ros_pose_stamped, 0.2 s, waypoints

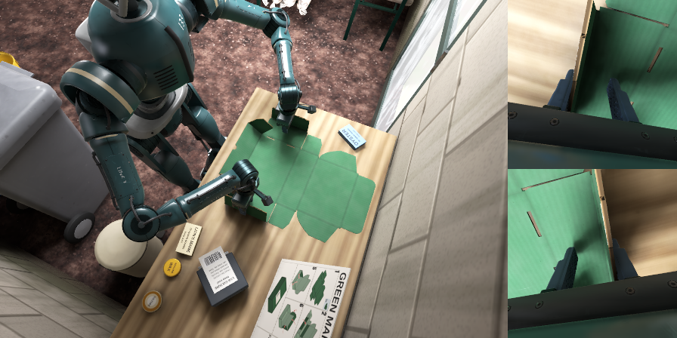R 425 -192 832, 5 -11 -99, 1 -99 11, 44. L 426 180 831, 4 14 -99, 2 -99 -14, 44. Base. Camera 586 -478 1783, -19 40 -90, 91 42 0
right_pose: {position: {x: 0.4248, y: -0.1922, z: 0.8322}, orientation: {x: 0.998, y: 0.005, z: 0.026, w: 0.057}}
right_gripper: {position: 0.0441}
left_pose: {position: {x: 0.4264, y: 0.1800, z: 0.8308}, orientation: {x: -0.997, y: -0.007, z: -0.020, w: 0.070}}
left_gripper: {position: 0.0442}
base: {forward: 0.0000, left: 0.0000, turn_left: 0.000}

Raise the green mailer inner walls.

right_pose: {position: {x: 0.4258, y: -0.1885, z: 0.8305}, orientation: {x: 0.995, y: 0.008, z: 0.007, w: 0.104}}
right_gripper: {position: 0.0437}
left_pose: {position: {x: 0.4271, y: 0.1760, z: 0.8296}, orientation: {x: -0.993, y: -0.006, z: -0.001, w: 0.116}}
left_gripper: {position: 0.0438}
base: {forward: -0.0001, left: 0.0000, turn_left: 0.000}
